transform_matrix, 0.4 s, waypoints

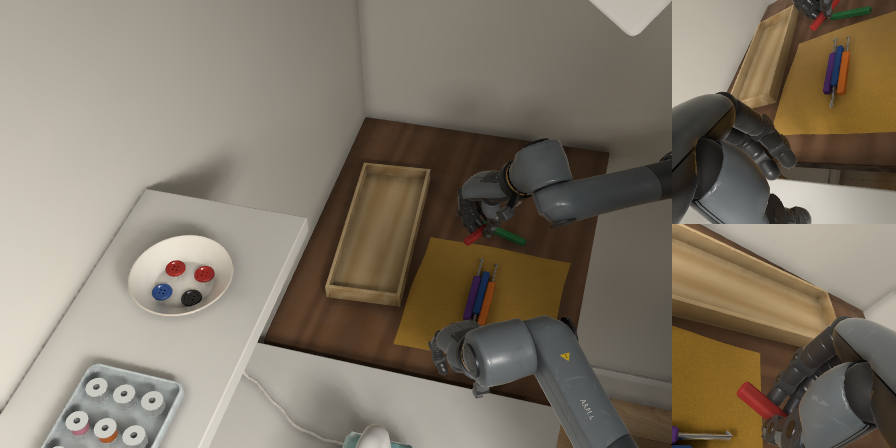R 494 -199 65, -1 -1 -100, 90 -44 -1, 8, tips 17 33 123, 24 58 124, 6 56 124, -13 54 121. L 436 147 120, -1 -1 -100, -61 79 0, 34, tips 16 -21 123, 26 -72 124, 6 -72 125, -15 -72 121. Base. Camera 289 951 1275, 27 -65 -71, -95 -31 -8
right matrix: 0.440 0.898 -0.012 0.494 0.898 -0.440 -0.006 -0.199 -0.011 -0.008 -1.000 0.065; gripper: 0.008; thumb: 0.017 0.033 0.123; index: 0.024 0.058 0.124; middle: 0.006 0.056 0.124; ring: -0.013 0.054 0.121
left matrix: -0.789 -0.614 -0.008 0.436 -0.614 0.789 -0.010 0.147 0.013 -0.003 -1.000 0.120; gripper: 0.034; thumb: 0.016 -0.021 0.123; index: 0.026 -0.072 0.124; middle: 0.006 -0.072 0.125; ring: -0.015 -0.072 0.121
base: 0.000 0.000 0.000

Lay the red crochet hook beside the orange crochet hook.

right matrix: 0.013 1.000 -0.008 0.471 1.000 -0.013 -0.001 -0.096 -0.001 -0.008 -1.000 0.055; gripper: 0.000; thumb: 0.019 0.046 0.119; index: 0.024 0.051 0.122; middle: 0.006 0.051 0.122; ring: -0.013 0.052 0.121
left matrix: -0.782 -0.623 -0.004 0.435 -0.623 0.782 -0.010 0.147 0.009 -0.006 -1.000 0.119; gripper: 0.033; thumb: 0.016 -0.021 0.124; index: 0.026 -0.071 0.125; middle: 0.006 -0.071 0.124; ring: -0.015 -0.071 0.121
